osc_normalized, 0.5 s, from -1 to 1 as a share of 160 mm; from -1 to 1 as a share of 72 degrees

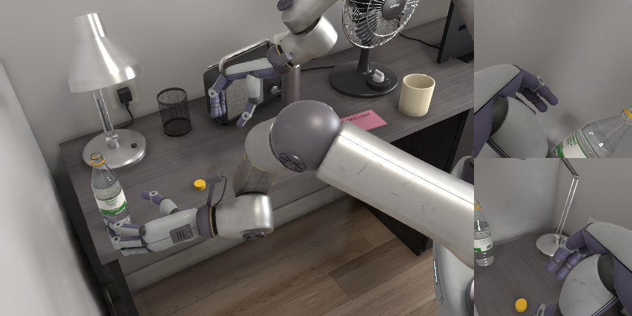R 597 -104 176, 22 46 -86, 97 -17 15, 44, tips 16 21 137, 25 82 138, 6 82 138, -15 82 134. L 719 156 105, 94 -32 -13, -33 -95 -1, 79, tips 16 -4 137, 27 -99 138, 6 -99 138, -16 -99 134. Camera 273 655 745, 29 -71 -64, -94 -33 -7

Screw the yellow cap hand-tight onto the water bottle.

[0.204, 0.205, -0.285, -0.101, -0.025, 0.254, 0.16, 0.000, 0.000, 0.000, 0.000, 0.000, 0.000, 0.000, 0.000, 0.000, 0.000, 0.000, 0.000, 0.027, -0.012, -0.018, -0.016, -0.034, -0.011, -0.49, 0.000, 0.000, 0.000, 0.000, 0.000, 0.000, 0.000, 0.000, 0.000, 0.000, 0.000, 0.000]
